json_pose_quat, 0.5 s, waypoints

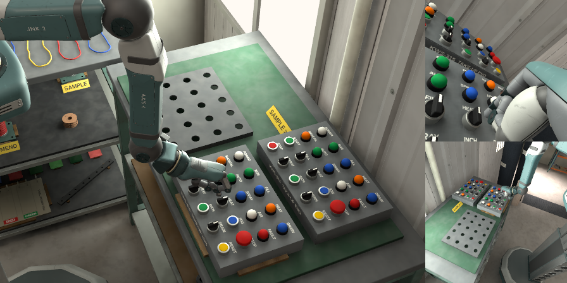R 464 -328 110, 22 -19 -96, 72 -62 30, 0, tips 21 44 80, 18 45 124, 6 44 74. Camera -114 -1072 1276, 41 56 -72, 82 -58 2
{"arm": {"position": [0.464, -0.328, 0.110], "rotation": [0.136, 0.899, 0.412, 0.062], "gripper": 0.000, "thumb": [0.021, 0.044, 0.080], "index": [0.018, 0.045, 0.124], "middle": [0.006, 0.044, 0.074]}}

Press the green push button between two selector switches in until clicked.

{"arm": {"position": [0.422, -0.319, 0.090], "rotation": [0.137, 0.906, 0.395, 0.061], "thumb": [0.022, 0.045, 0.081], "index": [0.017, 0.047, 0.124], "middle": [0.006, 0.044, 0.075]}}
